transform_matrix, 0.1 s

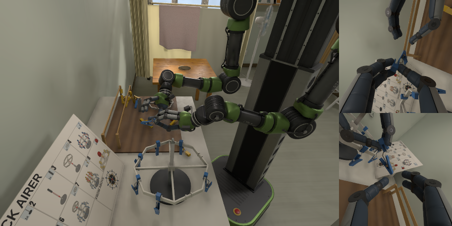R 524 -277 163, 94 33 -6, 23 -49 84, 27, tips 0 -23 145, 12 22 147, -12 22 146. L 536 -184 184, 65 -75 -13, -17 2 -98, 2, tips 0 11 145, 12 -11 147, -12 -5 145. Base. Camera 899 302 662, -53 -61 -58, -77 64 3
right matrix: -0.249 0.233 0.940 0.524 0.804 -0.492 0.335 -0.277 0.540 0.839 -0.065 0.163; gripper: 0.027; thumb: 0.000 -0.023 0.145; index: 0.012 0.022 0.147; middle: -0.012 0.022 0.146
left matrix: -0.741 -0.174 0.648 0.536 -0.661 0.018 -0.750 -0.184 0.119 -0.985 -0.128 0.184; gripper: 0.002; thumb: 0.000 0.011 0.145; index: 0.012 -0.011 0.147; middle: -0.012 -0.005 0.145
base: 0.000 0.000 0.000

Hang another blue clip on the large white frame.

right matrix: -0.322 0.184 0.929 0.500 0.877 -0.312 0.366 -0.305 0.357 0.932 -0.061 0.175; middle: -0.012 0.021 0.146
left matrix: -0.752 -0.148 0.642 0.544 -0.655 0.058 -0.754 -0.170 0.074 -0.987 -0.140 0.202; gripper: 0.000; thumb: 0.000 0.007 0.143; index: 0.012 -0.003 0.144; middle: -0.012 -0.004 0.144
